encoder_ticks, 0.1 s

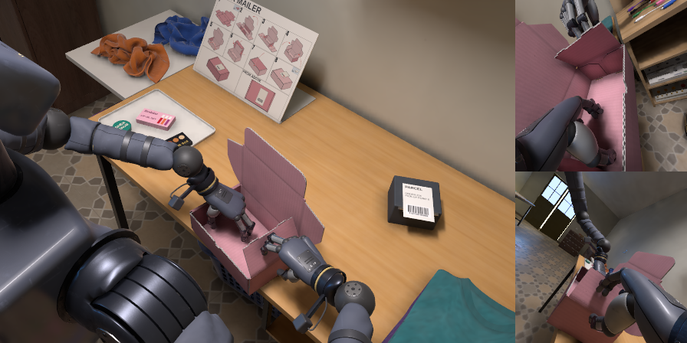R joints -2 52 -17 102 122 -53 -87, 414 -198 889, 16 55 -82, 23 78 58, 40, tips 15 19 124, 23 73 125, 6 74 125, -10 40 66, -22 39 59. L joints 51 25 -82 87 64 -44 -17, 473 -24 797, 0 0 -100, -26 97 0, 69, tips 15 -8 124, 24 -93 125, 6 -91 125, -10 -40 65, -21 -40 59. Torso joints 752. Base. Camera -72 -449 1752, 58 37 -73, 57 -82 4
2028,2639,1850,3203,3438,1442,1063,40,15,19,124,23,73,125,6,74,125,-10,40,66,-22,39,59,2623,2328,1117,3040,2781,1552,1860,69,15,-8,124,24,-93,125,6,-91,125,-10,-40,65,-21,-40,59,752,0,0,2048

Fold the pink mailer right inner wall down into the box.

2117,2667,1742,3246,3303,1501,1215,42,15,18,124,23,75,125,6,75,126,-10,40,67,-21,39,59,2611,2332,1115,3026,2793,1569,1837,77,15,-1,124,23,-93,125,6,-93,126,-10,-40,65,-21,-40,59,751,0,0,2048
